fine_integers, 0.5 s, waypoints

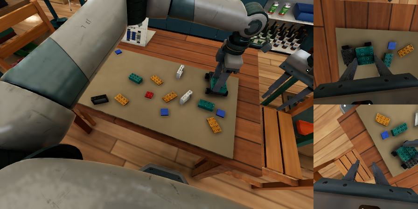R 503 -316 113, 0 0 -100, 71 71 0, 50. L 584 -125 67, 0 0 -100, -100 -10 0, 62. Base. Camera 123 17 515, 52 15 -84, 27 -96 0
50300,-31578,11343,-12045,-28989,-56,4985,58360,-12510,6695,-23274,21060,-12,6245,0,0,0

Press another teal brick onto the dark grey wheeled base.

50279,-31572,11353,-12046,-28991,-46,4985,58281,-12534,4814,-23276,21055,-34,5256,3,2,3
